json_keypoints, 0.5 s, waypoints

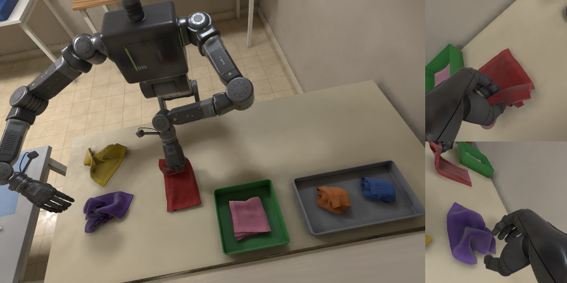R 521 -419 127, 14 21 -97, 53 81 26, 39, tips 15 20 124, 21 74 125, 4 74 125, -12 75 121, -28 77 109. L 425 16 77, -5 0 -100, -100 -6 5, 4, tips 19 -40 123, 24 -60 126, 4 -58 125, -12 -53 122, -28 -55 109. Base. Camera 824 210 910, -50 -2 -87, 14 99 -10
{"right": {"points": [503.6, -444.4, 242.9, 505.2, -442.5, 119.4, 536.5, -394.9, 134.6], "thumb": [15.2, 19.9, 124.0], "index": [21.2, 73.9, 125.4], "middle": [4.1, 73.9, 124.7], "ring": [-12.4, 74.9, 121.5], "little": [-27.5, 77.0, 109.4]}, "left": {"points": [431.5, 16.5, 196.5, 413.4, 15.8, 77.3, 436.9, 17.2, 76.1], "thumb": [18.7, -40.3, 122.7], "index": [23.9, -59.6, 125.8], "middle": [3.7, -58.2, 124.9], "ring": [-12.3, -52.8, 121.6], "little": [-28.0, -54.7, 109.3]}, "base": [0.0, 0.0, 0.000]}

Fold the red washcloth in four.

{"right": {"points": [503.6, -444.6, 242.8, 505.2, -442.6, 119.3, 536.5, -395.0, 134.6], "thumb": [15.3, 19.8, 124.0], "index": [21.2, 74.5, 125.3], "middle": [4.0, 74.5, 124.8], "ring": [-12.4, 75.4, 121.4], "little": [-27.5, 76.9, 109.4]}, "left": {"points": [494.0, 22.2, 211.8, 456.1, 19.3, 97.5, 475.5, 20.5, 92.8], "thumb": [19.0, -66.5, 109.7], "index": [20.4, -40.6, 117.8], "middle": [4.7, -49.3, 120.9], "ring": [-12.3, -51.8, 121.6], "little": [-28.0, -53.7, 109.3]}}
